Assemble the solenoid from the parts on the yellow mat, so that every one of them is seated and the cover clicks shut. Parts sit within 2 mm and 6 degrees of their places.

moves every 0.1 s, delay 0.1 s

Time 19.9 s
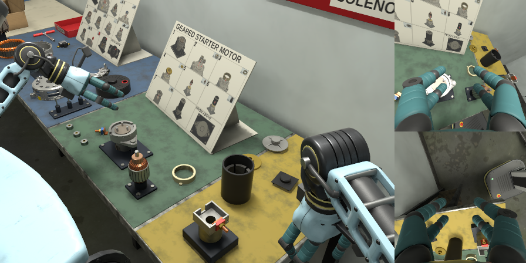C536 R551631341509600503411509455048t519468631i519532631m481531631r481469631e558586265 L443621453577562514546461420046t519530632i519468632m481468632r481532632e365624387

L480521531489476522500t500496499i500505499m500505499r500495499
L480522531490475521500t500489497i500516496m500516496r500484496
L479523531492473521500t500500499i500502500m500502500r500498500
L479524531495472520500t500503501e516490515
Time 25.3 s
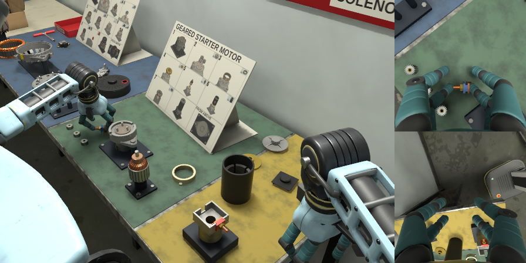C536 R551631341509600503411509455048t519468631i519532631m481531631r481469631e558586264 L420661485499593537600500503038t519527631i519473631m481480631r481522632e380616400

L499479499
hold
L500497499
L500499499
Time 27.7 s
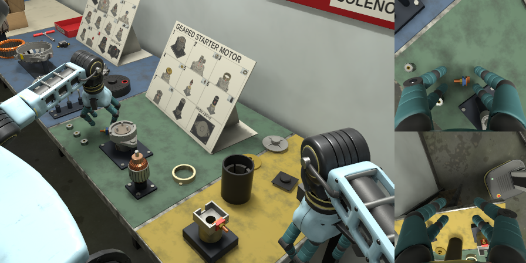C536 R551631341509600503411509455048t519468631i519532631m481531631r481469631e558586264 L424658485499596526600500502047t519532631i519468631m481468631r481532631e387612404

L499511500500498500500e502498502
L499510500
L499508500
L500507500500500499500
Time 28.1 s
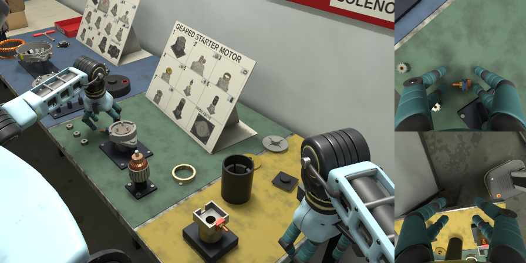C536 R551631341509600503411509455048t519468631i519532631m481531631r481469631e558586264 L424662486498597526600500505047t519532631i519468631m481468631r481532631e388612404

L500506500
hold
hold
hold
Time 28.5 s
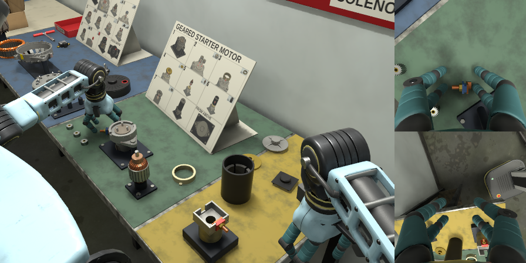C536 R551631341509600503411509455048t519468631i519532631m481531631r481469631e558586264 L424665486499597526600500505047t519532631i519468631m481468631r481532631e388612404

Lm500508500r500492500
Lm500510502r500491502
Lm500517496r500483496
Lm500517496r500483496
Lm500517495r500483495
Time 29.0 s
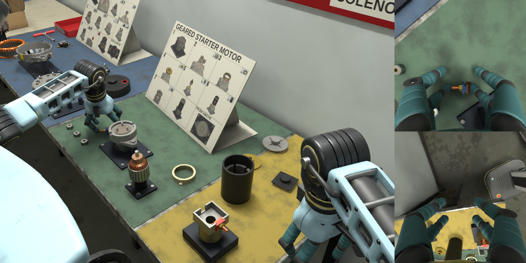C536 R551631341509600503411509455048t519468631i519532631m481531631r481469631e558586264 L424665486499597526600500505047t519532631i519468631m481477632r481523631e388612404

Lm500517494r500483494
hold
hold
hold
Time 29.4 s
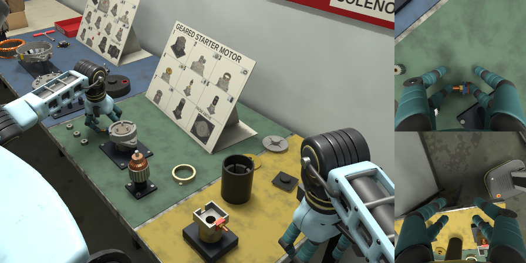C536 R551631341509600503411509455048t519468631i519532631m481531631r481469631e558586264 L424665486499597526600500505047t519532631i519468631m481479631r481522631e388612404

L499492499
L499483499
L499474499
L499472498
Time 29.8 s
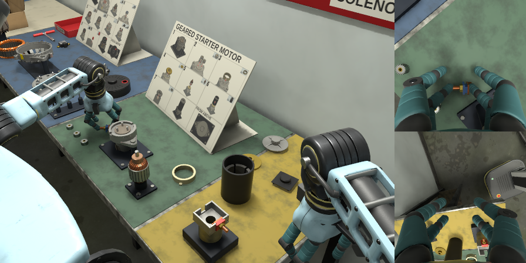C536 R551631341509600503411509455048t519468631i519532631m481531631r481469631e558586264 L424661486499597526600500505047t519532631i519468631m481479631r481522631e388611404

L500479498
hold
hold
hold
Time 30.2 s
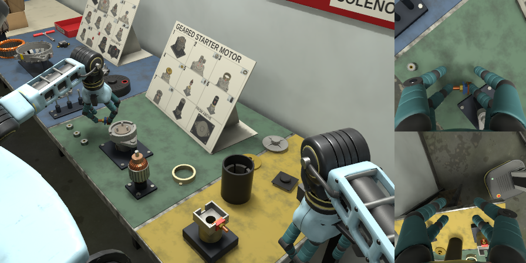C536 R551631341509600503411509455048t519468631i519532631m481531631r481469631e558586264 L424655486499597526600500505047t519532631i519468631m481480631r481522631e387609405

L500487499500501500500
L500473499499503500500
L502462496499504500500
L506458491499506500500
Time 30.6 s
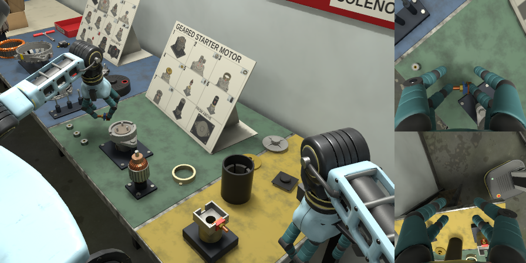C536 R551631341509600503411509455048t519468631i519532631m481531631r481469631e558586264 L424649486500597525600500503047t519532631i519468631m481480631r481522631e386608406

L514459482499507500500
L522463472499508500500e497492503
L530472462498510500500
L535479455498511500500e498499500
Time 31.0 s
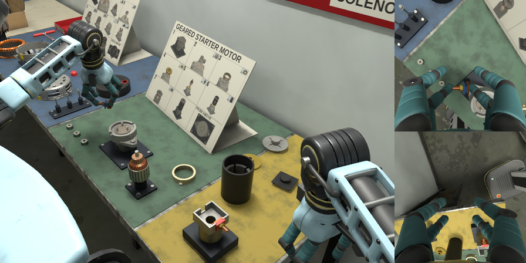C536 R551631341509600503411509455048t519468631i519532631m481531631r481469631e558586264 L430635479502597525600500494047t519532631i519468631m481480631r481522631e385605407

L538487451498512500500
L539493450498513500500e503502500
L540498449497513499500e504499501
L539499449497514499500e506498502
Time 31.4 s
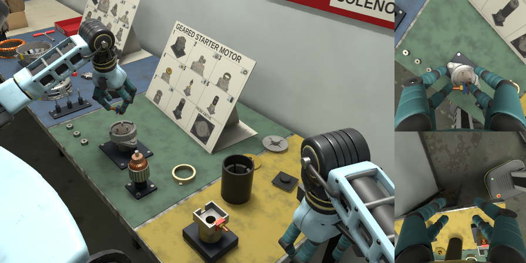C536 R551631341509600503411509455048t519468631i519532631m481531631r481469631e558586265 L445630462505597523598500478047t519532631i519468631m481480631r481522631e384605407

L539500449497514499500e508496503
L539500449498514499500e513499502
L540500449498514499500e516499502
L540500449498515499500e519497503
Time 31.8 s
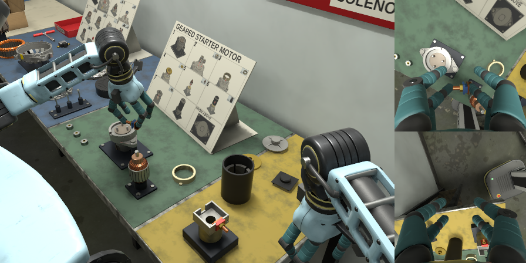C536 R551631341509600503411509455048t519468631i519532631m481531631r481469631e558586265 L459631444509597520593499462047t519532631i519468631m481480631r481522631e386604408

L539500449498515499500e522498502
L539499449499514498500e523494503
L539499449499514498500
L539500449499513498500
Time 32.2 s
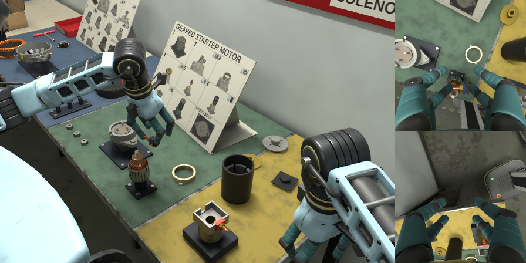C536 R551631341509600503411509455048t519468631i519532631m481531631r481469631e558586265 L474631426514597517584498446047t519532631i519468631m481480631r481522631e394603409

L539500449499513498500
L538500449500512498500e534495497
L536501451500511498500e534493496
L533502454500510499500
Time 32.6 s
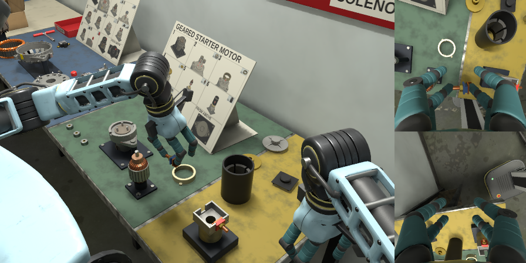C536 R551631341509600503411509455048t519468631i519532631m481531631r481469631e558586265 L489631408518597515575496433047t519532631i519468631m481480631r481522631e406602408

L530504458500508499500
L527505462500507499500
L523508468500506498500
L518511475499505498500
